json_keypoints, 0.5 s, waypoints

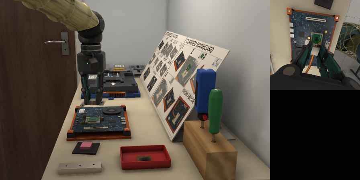R 540 145 96, 0 1 -100, -99 -15 0, 23. Base. Camera 874 -703 365, -22 94 -26, 97 22 0
{"arm": {"points": [539.5, 143.6, 215.8, 561.1, 148.2, 95.9, 518.4, 141.6, 95.7]}, "base": [0.0, 0.0, 0.000]}

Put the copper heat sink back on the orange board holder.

{"arm": {"points": [546.4, 119.2, 198.8, 555.7, 122.0, 78.7, 536.6, 115.8, 78.8]}}
